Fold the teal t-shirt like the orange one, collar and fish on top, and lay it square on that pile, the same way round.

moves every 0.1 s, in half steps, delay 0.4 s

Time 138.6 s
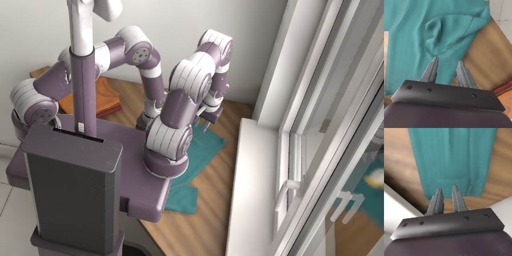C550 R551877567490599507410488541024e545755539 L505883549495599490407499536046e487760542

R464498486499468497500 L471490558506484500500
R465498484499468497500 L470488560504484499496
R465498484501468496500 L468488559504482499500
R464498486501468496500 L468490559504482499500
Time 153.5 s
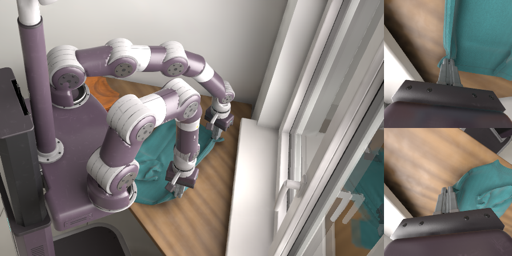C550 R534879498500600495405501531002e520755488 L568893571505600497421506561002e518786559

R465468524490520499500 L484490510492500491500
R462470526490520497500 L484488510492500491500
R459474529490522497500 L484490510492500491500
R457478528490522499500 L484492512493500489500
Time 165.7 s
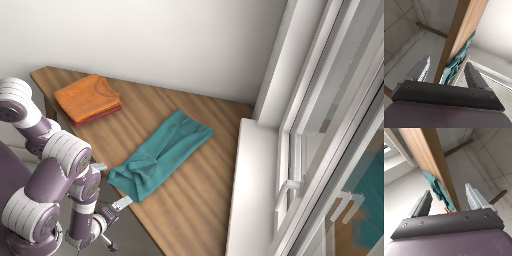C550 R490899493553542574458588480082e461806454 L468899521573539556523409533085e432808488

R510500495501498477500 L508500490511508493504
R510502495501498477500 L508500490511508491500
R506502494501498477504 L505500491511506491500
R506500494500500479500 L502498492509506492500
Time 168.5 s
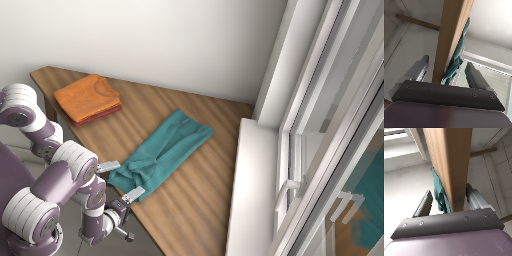C550 R503902505560526575483597481079e465819456 L480902528581525553517403519079e432819496

R500506500500500500495 L500508500500500500496
R500504500 L500506500
R498504499 L498506499500500500497
R498504499 L498504499
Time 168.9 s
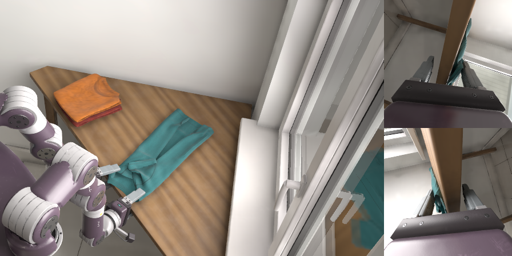C550 R504905506560526575483597481067e464821456 L480905529581525554517403519067e431822497

L498502499
hold
R500498500500500500497
hold
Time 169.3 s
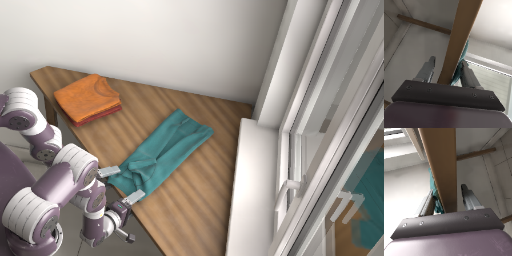C550 R504906506560526575483597480062e464823456 L480906529581525554517403519060e431823497

hold
hold
hold
hold
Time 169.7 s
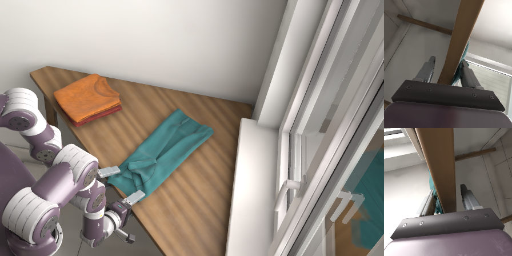C550 R504906506560526575483597480059e464823456 L480906529581525554517403519060e431823497

hold
L498500499
L497500501
hold
hold
R498500499 L498502499
R498502499
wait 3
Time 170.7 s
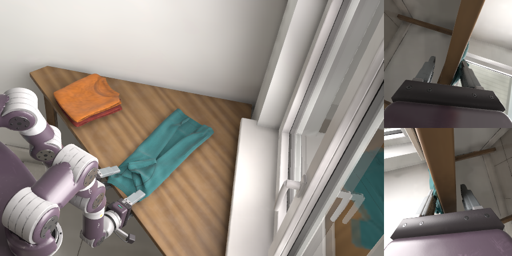C550 R504906506560526575483597481059e464823456 L480906529581524554517403519060e431824497

L498502499
R498502499 L498504499
hold
hold
hold
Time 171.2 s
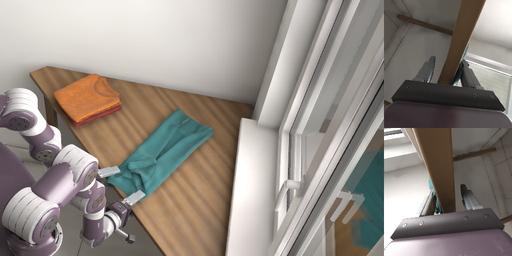C550 R504906506560526575483597481060e464823456 L480907529581524554516403519061e431824497

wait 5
R494500498 L494502500
R489500496498502499500 L490502499497502501500
R485500495498504499500 L486502498
R481500494500504500500 L480502498499504502500
R477500493500504500500 L478502497
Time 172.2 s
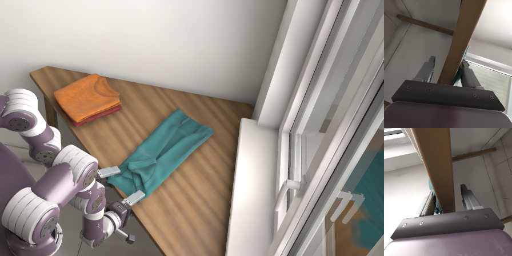C550 R504907506561525576484597481060e464824456 L480907529581524554516403519061e430824497

R473502491500506500500 L476502496500504500500
R471502491499506502500 L476502496500506500500
R471500491497506501500 L473504498499506502500
R471500491498506499500 L474504496497506501500
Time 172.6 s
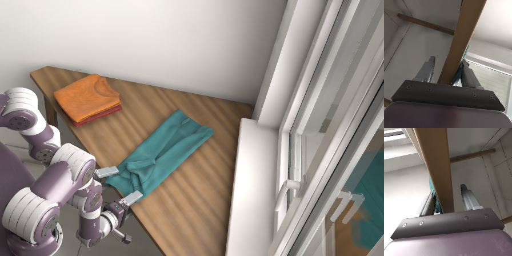C550 R501907505563525574483597481060e460824457 L478907528582524552517403519061e429824498

R471502491500506500500 L474502496497506501500
R471502491500506500500 L474502496499506502500
R499500497500500500500 L498498499500500500500
hold
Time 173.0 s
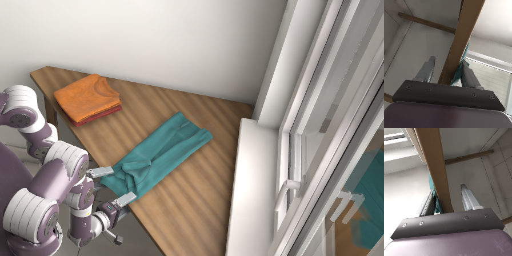C550 R495906504566525571482597482060e454823459 L473907528584524548517403518061e427824500

L498500499
hold
hold
hold
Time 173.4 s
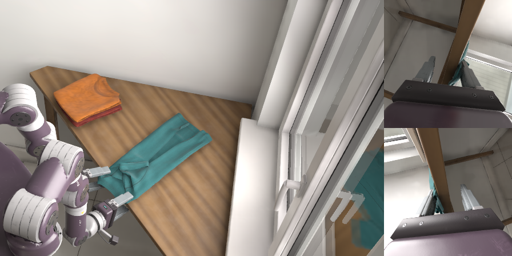C550 R494906504567525570482597483059e454823459 L472906528585524547517403518061e427824501

R501500498 L501500503 B498500500
R506500502 L506500506 B496500500
R510500508 L510500508 B493500500
R515500513 L513500511 B490500500
R518498514 L516500516 B488500500
R520498517 L520500517 B486500500
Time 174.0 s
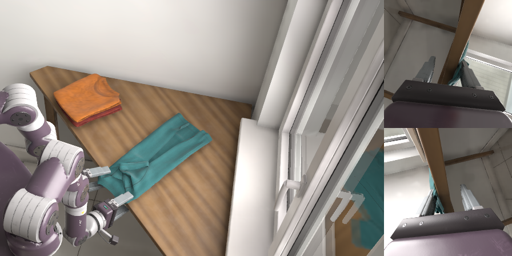C550 R494906503567525570482597482060e453823459 L472907528585524547517403518061e426824501

R522500518 L522500518 B486500500
R520500517 L520500517 B486500500
R520500517 L520500517 B486500500
R517500514 L516500516 B488500500
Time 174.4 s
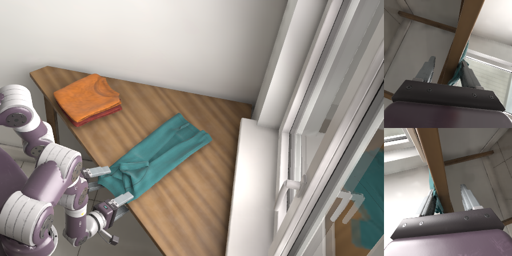C550 R494906503567525570483597483060e452824456 L472907528585523547517403518061e423824500

R513498511 L513500513 B490500500
R510500508 L510500508 B493500500
R505500504 L505500504 B496500500
hold
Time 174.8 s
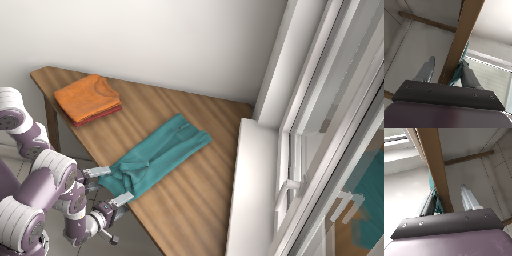C550 R494906504567525570483597483060e451824454 L472907528585523547517403518061e420824499

L500500500
hold
R498498499
hold
